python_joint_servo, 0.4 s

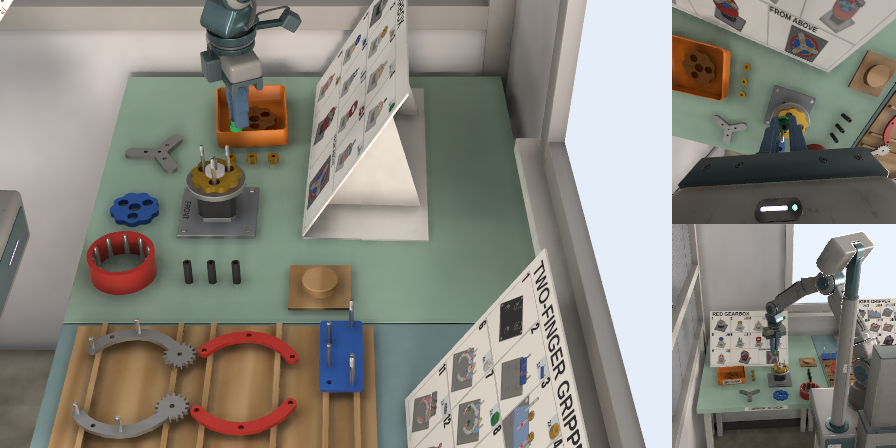R joints -33 35 10 96 -8 49 23, 469 355 162, 1 1 -100, 41 -91 0, 12. Torso joints 496. Base. Camera 631 -1023 1104, -1 77 -64, 100 1 0
arm.servo_j([-0.584, 0.607, 0.181, 1.672, -0.137, 0.860, 0.401])
arm.gripper.move(0.012)
torso.move(0.496)
base.move(0.000, 0.000, 0.000)

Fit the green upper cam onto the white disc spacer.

arm.servo_j([-0.569, 0.548, 0.200, 1.833, -0.152, 0.769, 0.347])
arm.gripper.move(0.008)
